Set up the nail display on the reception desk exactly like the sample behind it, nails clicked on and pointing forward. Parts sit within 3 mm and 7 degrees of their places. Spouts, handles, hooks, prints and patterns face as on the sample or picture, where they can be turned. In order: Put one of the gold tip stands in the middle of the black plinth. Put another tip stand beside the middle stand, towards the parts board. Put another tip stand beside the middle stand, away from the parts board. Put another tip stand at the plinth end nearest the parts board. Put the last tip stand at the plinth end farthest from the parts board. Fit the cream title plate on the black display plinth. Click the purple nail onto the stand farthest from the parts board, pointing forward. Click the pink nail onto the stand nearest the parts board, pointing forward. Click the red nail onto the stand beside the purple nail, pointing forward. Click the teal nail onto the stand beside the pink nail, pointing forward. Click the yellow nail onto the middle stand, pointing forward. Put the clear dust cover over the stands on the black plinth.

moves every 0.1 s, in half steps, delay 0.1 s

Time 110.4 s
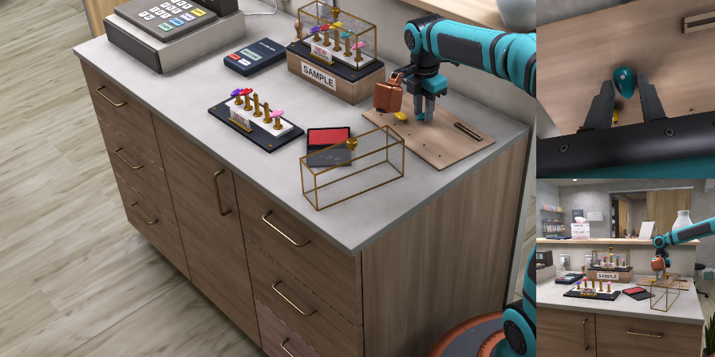C539 R571773637500600500553500416029

hold
R500498498500500500471
hold
hold
hold
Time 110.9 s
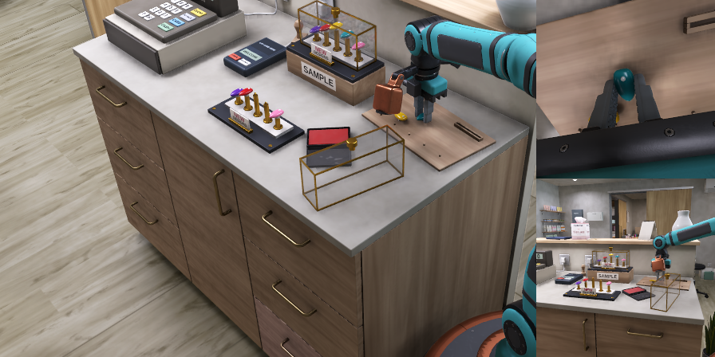C539 R571774637500600500553500415021

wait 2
R500480498
R498456500
R486420500
R469394501
R443388503500498500500
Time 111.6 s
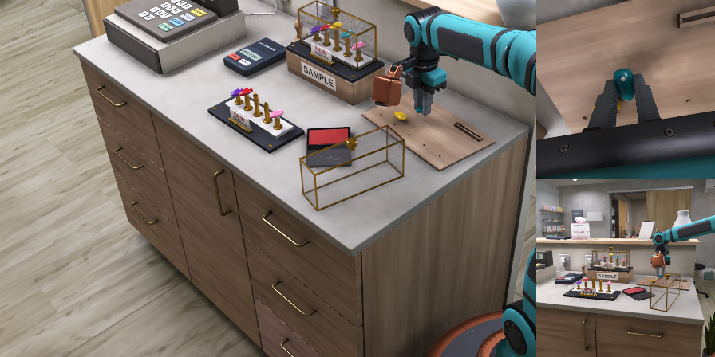C539 R570766637500600500553500415021

R416398505500496500500
R390422506500494500500
R373444508500494500500
R363466508500494500500
R359482508500494502500
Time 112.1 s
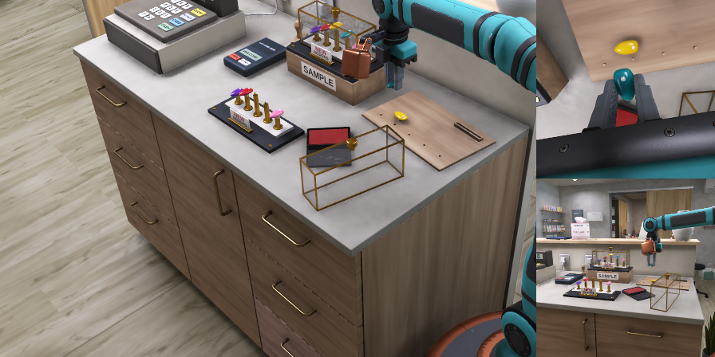C539 R550748639501600500556500417021

R357492507500494502500
R357498509500492502500
R357498509
R357500509500494500500
R357500507500494502500
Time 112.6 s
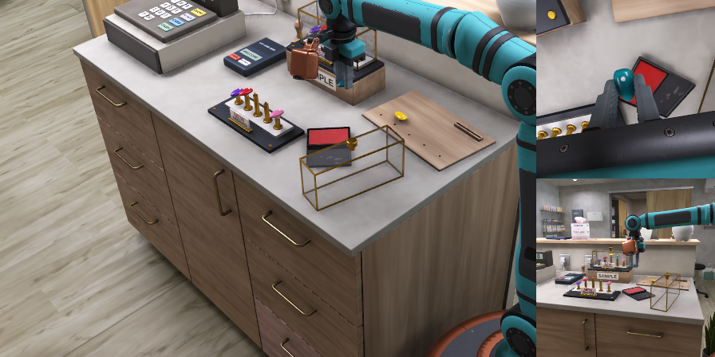C539 R520746641500600500559500420021

R357500507500492502500
R359500510500492502500
R359500510
R361504510500494500500
R369508507
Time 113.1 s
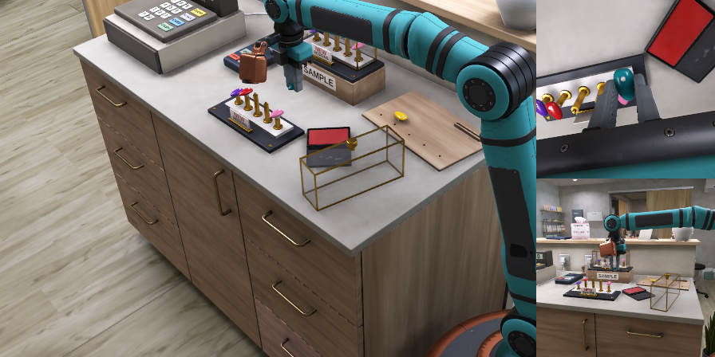C539 R489746643501600500563500422021

R394512505
R424514504
R459508502
R484504499
hold
